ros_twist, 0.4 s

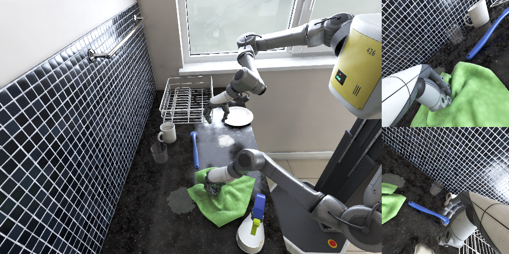R 608 -54 1044, 4 0 -100, 100 0 4, 46, tips 13 19 134, 25 82 135, 6 81 135, -11 82 131. L 629 215 884, 8 6 -100, -100 5 -7, 0, tips 17 -41 134, 25 -59 135, 6 -56 135, -11 -52 132. Camera 650 690 1633, 9 -76 -64, -100 -5 -8

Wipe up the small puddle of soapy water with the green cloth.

right_twist: {linear: {x: 0.002, y: 0.005, z: -0.098}, angular: {x: 0.00, y: -0.02, z: 0.00}}
right_gripper: {position: 0.031}
right_thumb: {thumb_x: 0.001, thumb_y: 0.012, thumb_z: 0.000}
right_index: {index_x: 0.000, index_y: -0.017, index_z: 0.000}
right_middle: {middle_x: 0.000, middle_y: -0.010, middle_z: 0.000}
right_ring: {ring_x: 0.000, ring_y: -0.010, ring_z: 0.000}
left_twist: {linear: {x: -0.073, y: -0.074, z: 0.001}, angular: {x: -0.10, y: 0.25, z: -0.18}}
left_gripper: {position: 0.000}
left_thumb: {thumb_x: 0.000, thumb_y: 0.000, thumb_z: 0.000}
left_index: {index_x: 0.000, index_y: 0.000, index_z: 0.000}
left_middle: {middle_x: 0.000, middle_y: 0.000, middle_z: 0.000}
left_ring: {ring_x: 0.000, ring_y: 0.000, ring_z: 0.000}
